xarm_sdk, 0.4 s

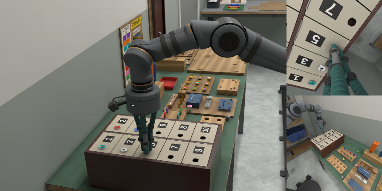R 637 233 155, 0 1 -100, -96 29 0, 5. Base. Camera 315 1107 755, 31 -85 -41, -95 -32 -6
arm.set_servo_cartesian([636.9, 233.2, 155.0, 179.8, 0.4, -106.8])
arm.set_gripper_position(36)
base.move(0.0, 0.0, 0.0)

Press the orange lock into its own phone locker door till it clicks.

arm.set_servo_cartesian([637.0, 233.1, 136.0, 179.7, 0.4, -106.8])
arm.set_gripper_position(41)
